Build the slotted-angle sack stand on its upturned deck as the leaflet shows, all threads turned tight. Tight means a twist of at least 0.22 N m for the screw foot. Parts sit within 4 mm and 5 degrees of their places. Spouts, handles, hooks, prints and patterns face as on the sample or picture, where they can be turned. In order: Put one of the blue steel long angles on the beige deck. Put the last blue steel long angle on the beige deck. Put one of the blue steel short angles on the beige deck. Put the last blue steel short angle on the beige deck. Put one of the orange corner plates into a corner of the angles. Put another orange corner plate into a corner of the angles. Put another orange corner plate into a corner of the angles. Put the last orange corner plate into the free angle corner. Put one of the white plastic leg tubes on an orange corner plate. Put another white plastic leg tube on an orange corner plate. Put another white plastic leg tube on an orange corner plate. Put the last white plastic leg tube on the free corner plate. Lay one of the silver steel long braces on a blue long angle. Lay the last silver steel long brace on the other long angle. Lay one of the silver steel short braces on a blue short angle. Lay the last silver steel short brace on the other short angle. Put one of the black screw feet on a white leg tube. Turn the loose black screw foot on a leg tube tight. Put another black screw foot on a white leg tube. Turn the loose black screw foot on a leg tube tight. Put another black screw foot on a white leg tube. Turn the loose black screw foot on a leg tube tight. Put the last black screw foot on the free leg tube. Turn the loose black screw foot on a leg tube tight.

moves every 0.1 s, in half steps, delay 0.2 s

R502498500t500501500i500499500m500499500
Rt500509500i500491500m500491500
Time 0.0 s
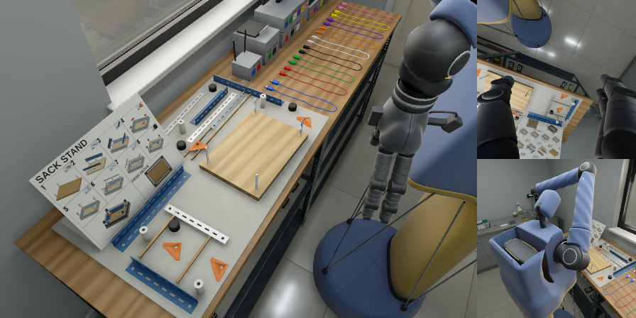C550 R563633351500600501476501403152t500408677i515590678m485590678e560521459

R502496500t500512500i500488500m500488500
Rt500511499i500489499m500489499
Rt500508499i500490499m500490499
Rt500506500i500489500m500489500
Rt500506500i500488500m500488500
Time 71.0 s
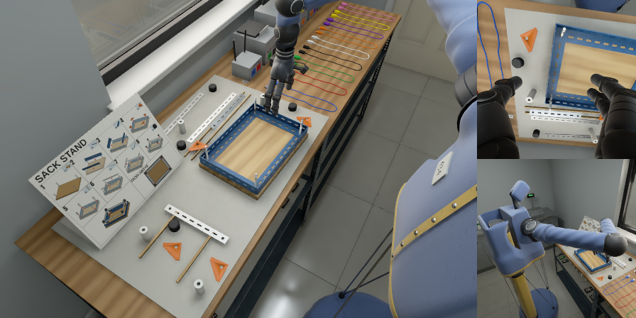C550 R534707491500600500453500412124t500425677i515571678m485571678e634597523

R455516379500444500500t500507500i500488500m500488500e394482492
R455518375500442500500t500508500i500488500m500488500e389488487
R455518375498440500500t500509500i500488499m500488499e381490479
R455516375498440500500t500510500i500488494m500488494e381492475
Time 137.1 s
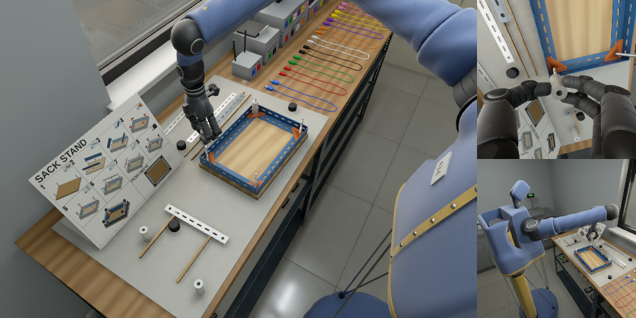C550 R467708447505600494562492422013t500481658i515518660m485516660e553585500

hold
R502496498
hold
Ri500491495
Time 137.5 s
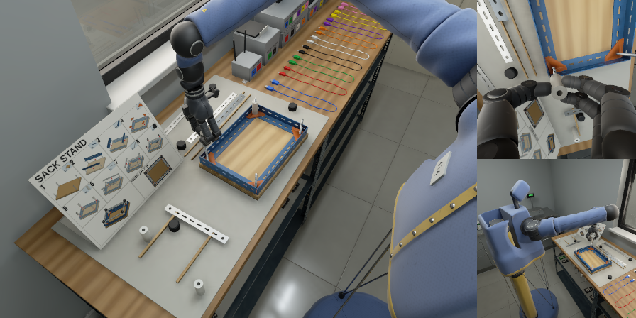C550 R467709447505600494562492422013t500481658i515518660m485516660e553586500

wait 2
R502498496
R504502498
R504506498
R502504498
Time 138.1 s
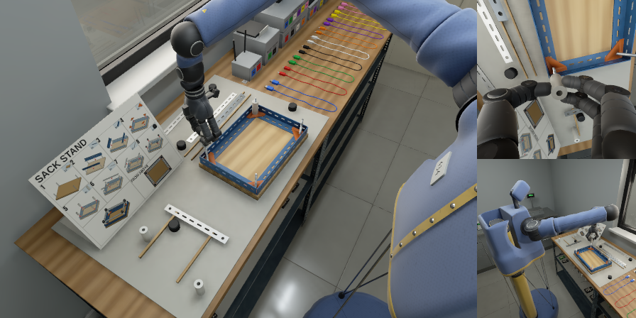C550 R467710447505600494562492422013t500481658i515518660m485516660e553586500

R500504498
R500506498
R502508496
R502506496
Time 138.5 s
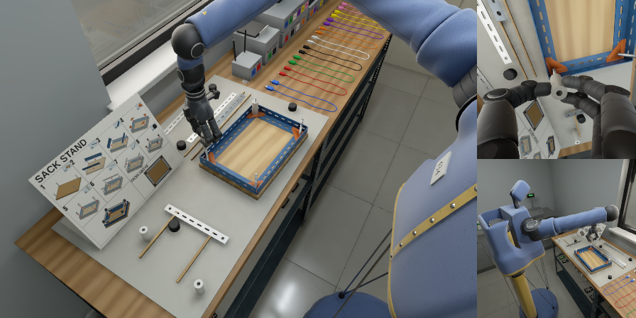C550 R467712448506600494562491422013t500481658i515518660m485516660e553587500

R502504498
hold
hold
hold
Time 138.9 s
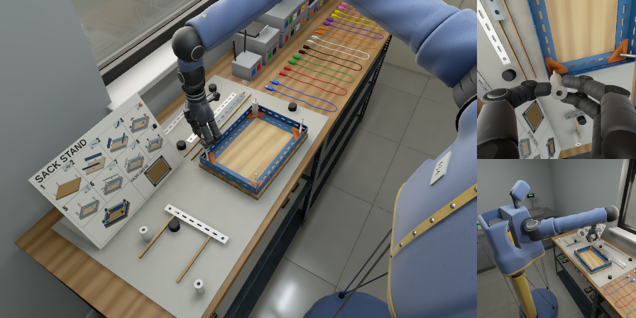C550 R467713448505600494562492422013t500481658i515518660m485516660e552589500

R500510496
R500526496
R502540496
R502548496
R502552498
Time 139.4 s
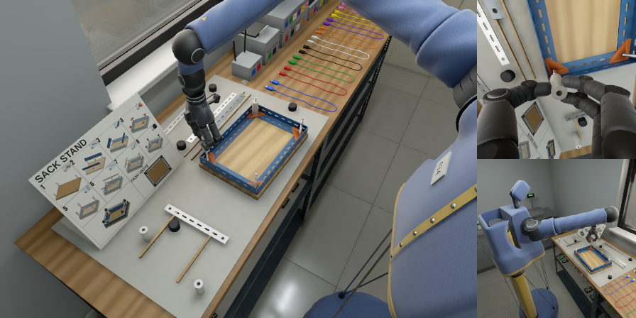C550 R467717447506600494562491422013t500481658i515518660m485516660e552591500

R502550498e488528495
R502538496
R502522496
R502508496
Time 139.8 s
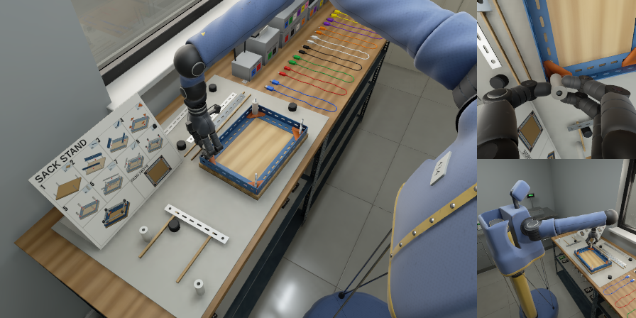C550 R467728447506600493562491422013t500481658i515518660m485516660e549597499

R502500498
hold
hold
Rt500504499i500495498m500497499
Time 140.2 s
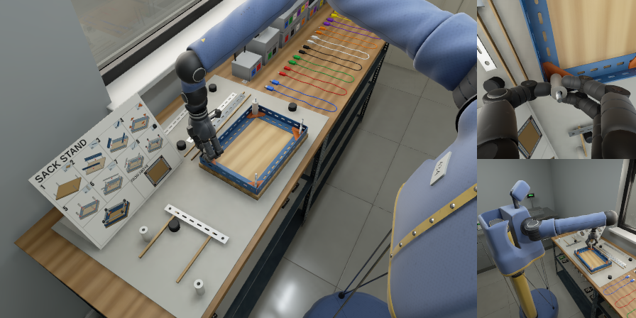C550 R467731447506600493562491422013t500481658i515517660m485516660e549598499

Rt500500501i500499500m500499500
Rt500498500i500502500m500502500
Rt500497500i500503500m500503500
Rt500496499i500504500m500504500
Rt500493500i500507500m500509500
Rt500495500i500505500m500507500
hold
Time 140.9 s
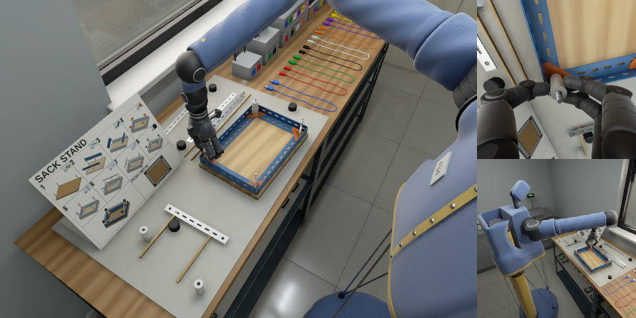C550 R467732447506600493562491422019t500478658i515520660m485519660e549599499

hold
hold
R500490496
R500478496
R496462492
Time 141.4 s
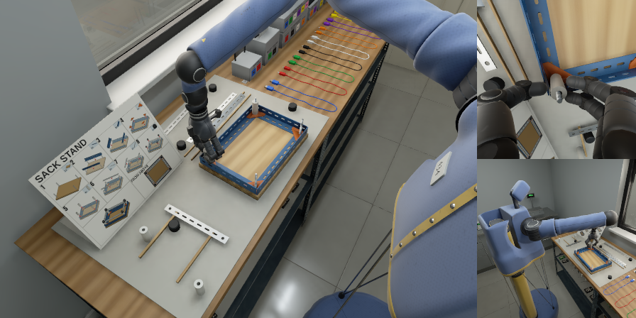C550 R467732447505600493562492422030t500473658i515525660m485525660e549599499

R491446481
R480450461
R466470436e454486465
R449486415
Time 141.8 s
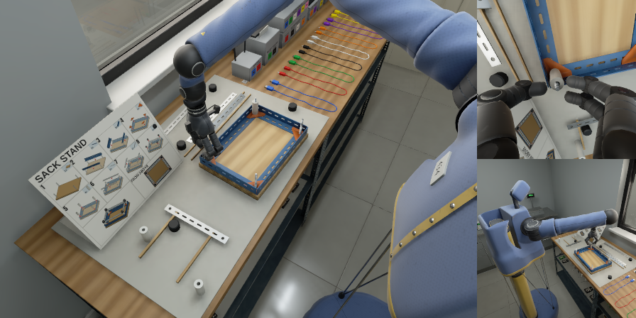C550 R466724446505600493562492422030t500473658i515525660m485525660e549595499

R440494398
R436496388
R437498386e416508421
R437498386
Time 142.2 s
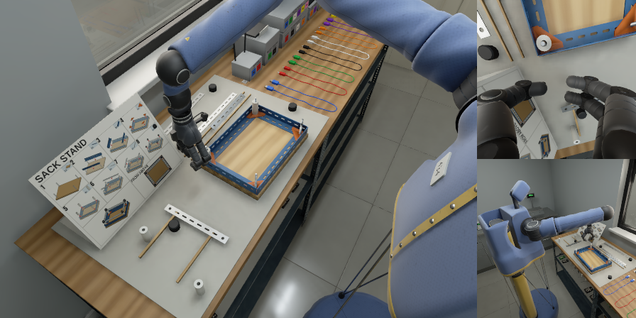C550 R456720429506600494562492422030t500473658i515525660m485525660e536594488

R436498388
R436498388
R434498388e430514404
R440498394e437512406
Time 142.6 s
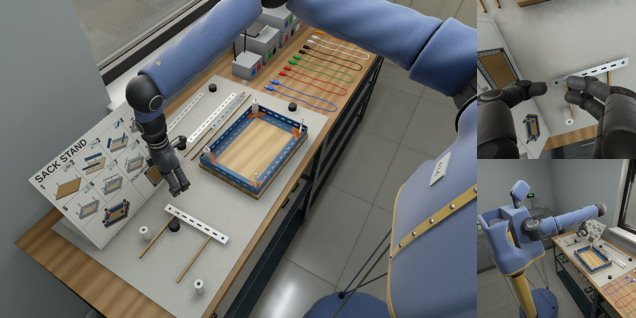C550 R441721404506600494562491422030t500473658i515525660m485525660e518595470

R447498407500498502500e449512415
R458500425
R469504444
R482510465
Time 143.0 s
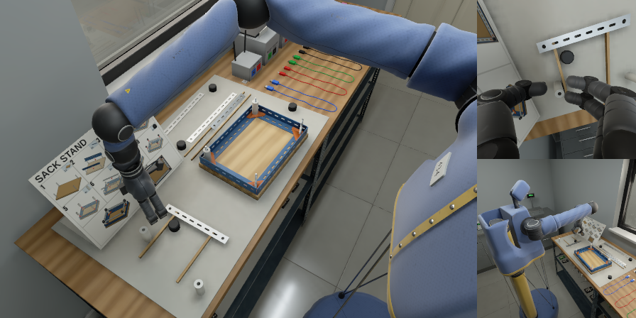C550 R429721384506600494562491422030t500473658i515525660m485525660e504597449

R493518484
R498514494
hold
hold
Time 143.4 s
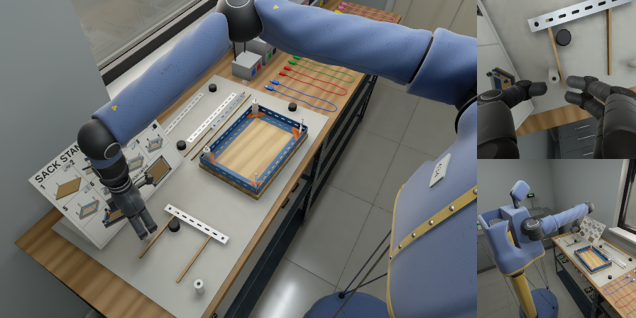C550 R423723374506600494563491423030t500473658i515525660m485525660e500600441

R502498496
hold
R502498498
hold
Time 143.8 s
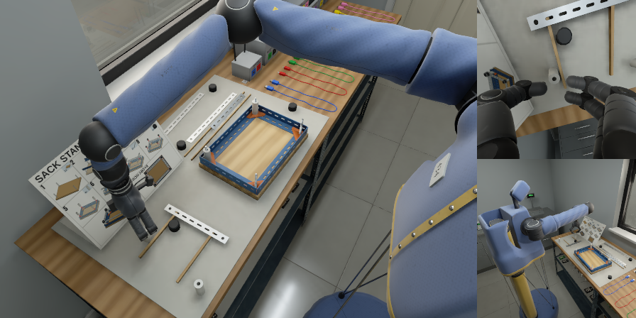C550 R423724373505600494563492423030t500473658i515525660m485525660e500601441

R502498500
hold
hold
hold
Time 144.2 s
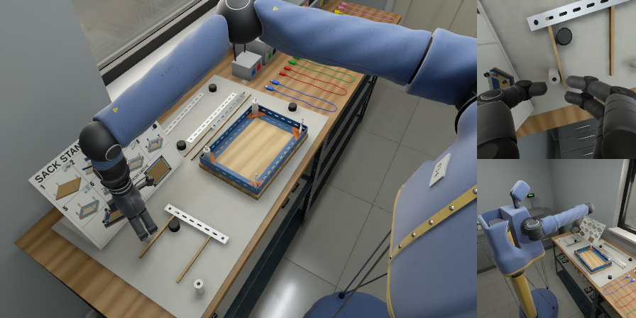C550 R423725374505600494563492423030t500473658i515525660m485525660e500601441

R500512500
R500530500
R500548500
R500554500t500506500i500496500m500496500
R502544500t500507500i500495500m500495500
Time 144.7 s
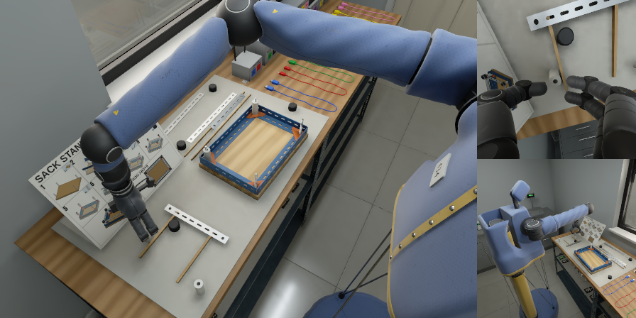C550 R423728374506600494563491423030t500473658i515525660m485525660e500603441

R502526498i500495500m500495500
R502512496i500495500m500495500
Rt500502500i500495500m500495500
Ri500495500m500495500
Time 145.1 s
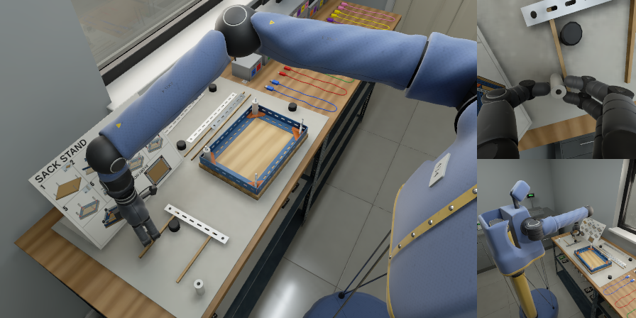C550 R423738374506600494563491423020t500479658i515521660m485521660e499610440

Rt500498500i500495500m500495500
Rt500501499i500499499m500499499
Rt500505497i500498498m500497498
Rt500509496i500496497m500495497
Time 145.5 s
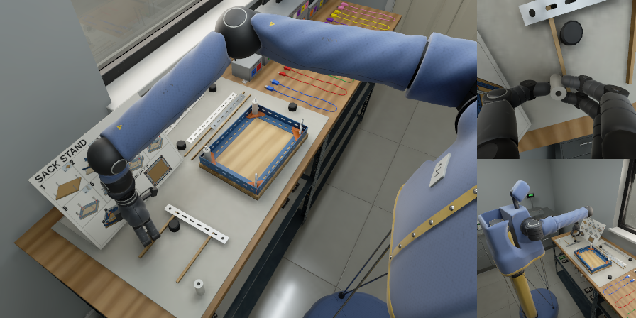C550 R423738374505600494563492423015t500479659i515516660m485516660e499610440

Rt500509496i500494497
Rt500509496i500492497m500493497
hold
hold
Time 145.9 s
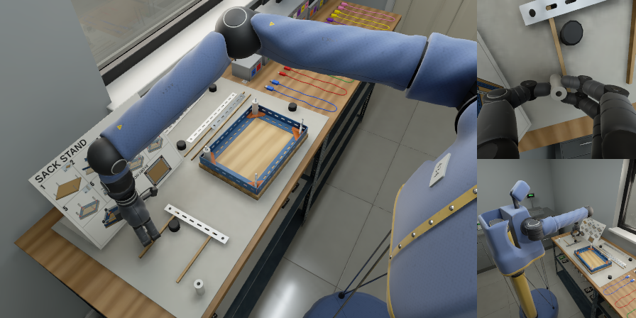C550 R423738374505600494563492423013t500481657i515516660m485516660e499610440

Rm500492496
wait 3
R502484498
R506472498e500484502
R520462505e507472518
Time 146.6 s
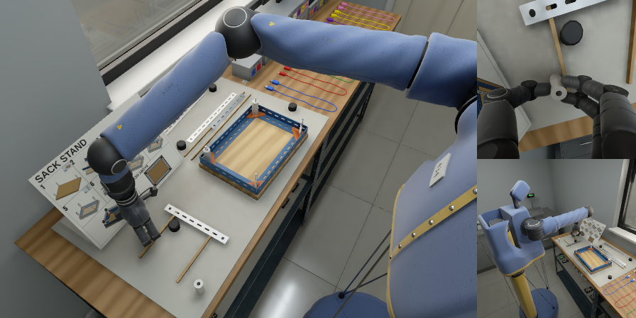C550 R423738374505600494563492423012t500481658i515516660m485516660e499610440

R539460514
R564460530
R586466541
R601468548
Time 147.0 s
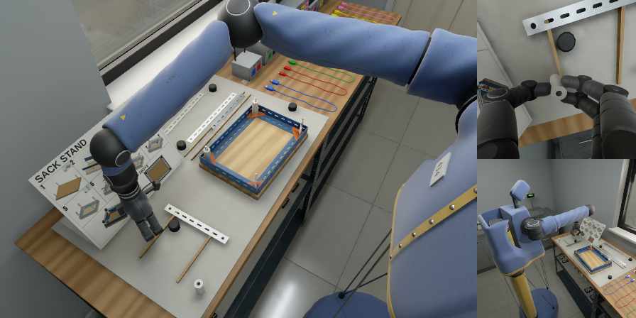C550 R427732376505600494563492423012t500481658i515516660m485516660e502604445

R607466550
R609464550e565476586
R611464551e569472582
R611464551
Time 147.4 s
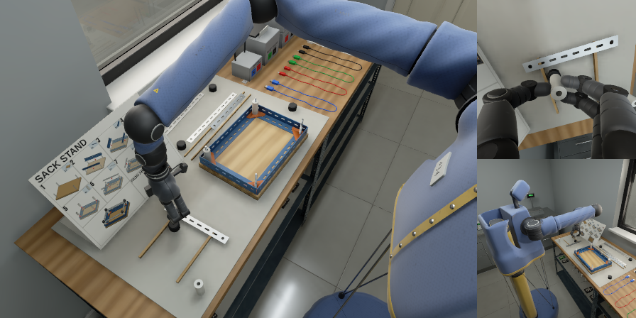C550 R448724387504600494563492422012t500481658i515516660m485516660e514599465

R611464551
R611464551
R611464551500502496500e586480573
R609466550e586480565
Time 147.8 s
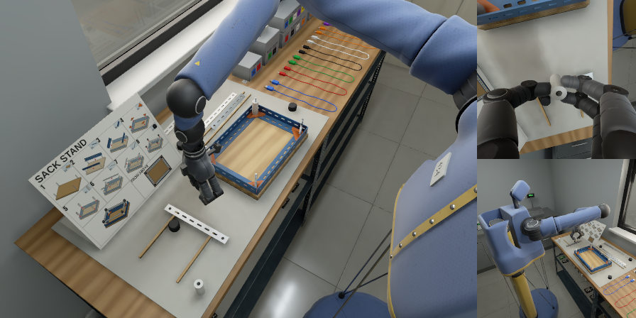C550 R469718397504600494563492422012t500481658i515516660m485516660e531593484

R603466548e589480561
R592470541
R576474535e570472538
R559486525e551464523
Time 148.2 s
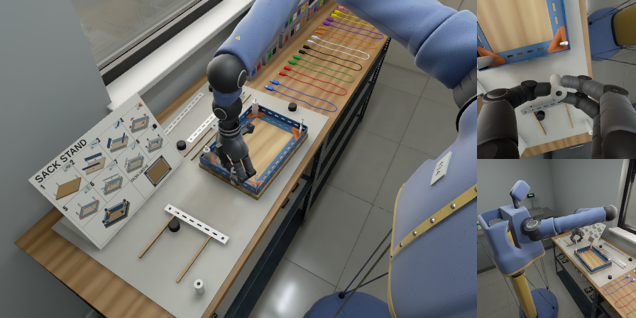C550 R495710410504600493562492422012t500481658i515516660m485516660e550589498

R539496516e533476514
R520508507
R510516503
R502510500
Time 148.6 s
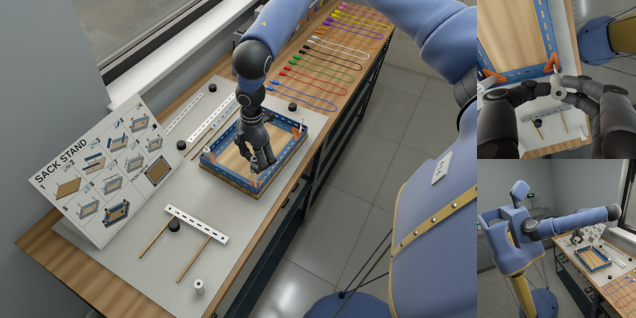C550 R508707416505600493562492422012t500481658i515516660m485516660e561583504

hold
hold
hold
Rt500508496i500491495
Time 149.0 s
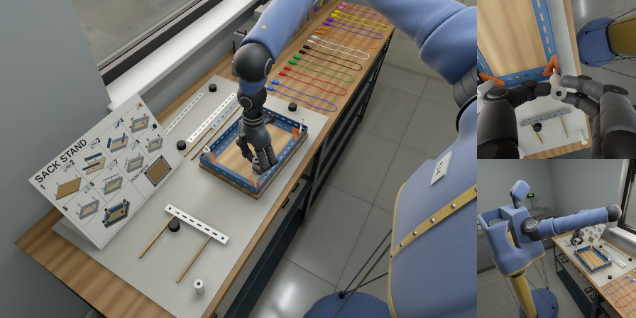C550 R509709417506600493562491422012t500481658i515516660m485516660e562584505

hold
hold
R502500496
R504504494
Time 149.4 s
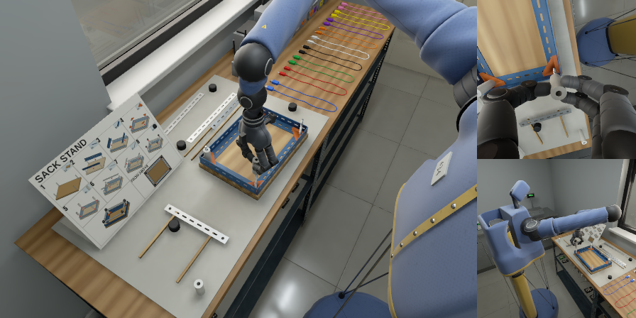C550 R509709417506600494562491422012t500481658i515516660m485516660e562584505

R504506494
R502504496
R502504496
R502506496
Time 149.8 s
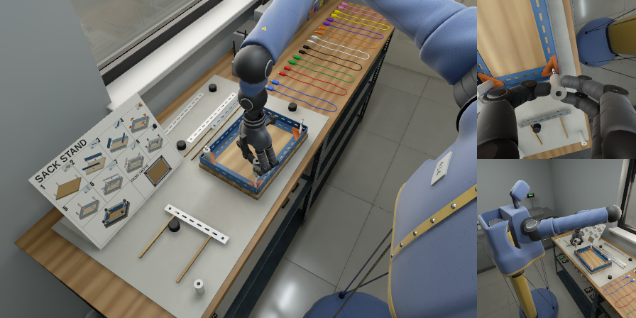C550 R510710417506600494562491422012t500481658i515516660m485516660e561585505

R500506498
R500506498
R502506496
R502502496
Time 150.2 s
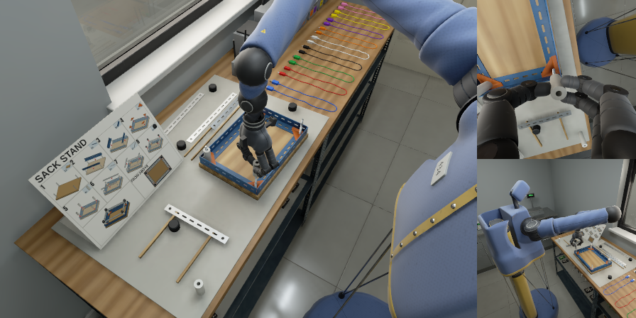C550 R510712417506600494562491422012t500481658i515516660m485516660e561586505

hold
hold
R502510498
R500526498
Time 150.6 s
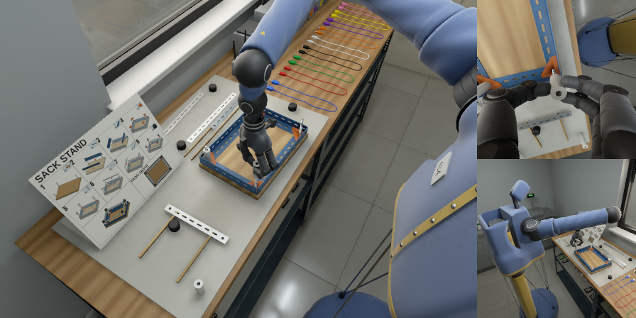C550 R510713417506600494562491422012t500481658i515516660m485516660e560587505

R500542498
R500550498e494532502
R502552500e494532502
R502548498e494532502
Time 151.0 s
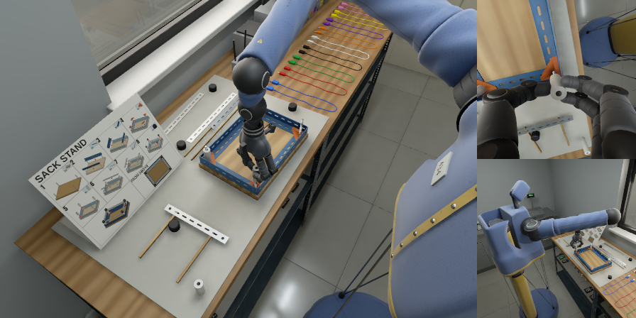C550 R510720417506600493562491422012t500481658i515516660m485516660e559591504

R502538496
R502524498
R500508498
hold
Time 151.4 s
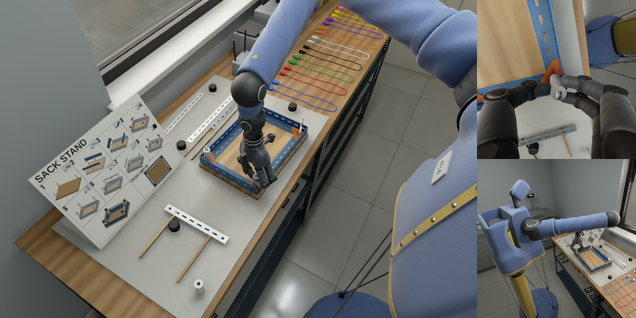C550 R510730417506600493562491422012t500481658i515516660m485516660e556597504

hold
Rt500506497i500493496m500494497
Rt500502499i500498499m500498499
Rt500499500i500501500m500501500
R502498498t500498500i500502500m500502500
Rt500497500i500504500m500504500
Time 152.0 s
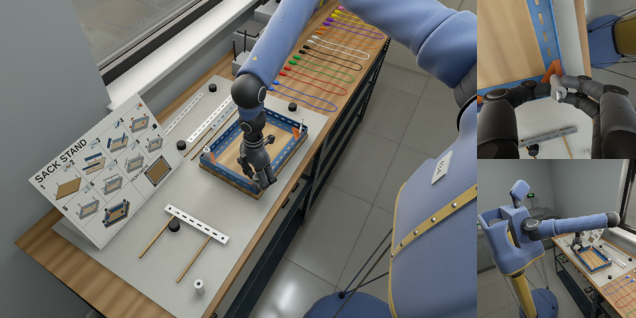C550 R510731417506600493562491422012t500481658i515516660m485516660e556598504

Rt500496500i500505500m500505500
Rt500493500i500508500m500508500
Rt500495500
hold
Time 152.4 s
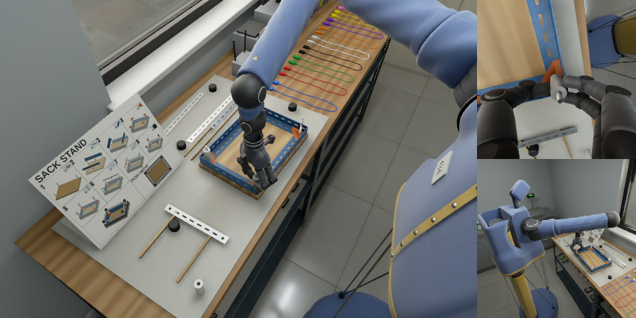C550 R510731417506600493562491422018t500478658i515519660m485519660e557598504

hold
R500494496t500500501
R500482496
R500468494
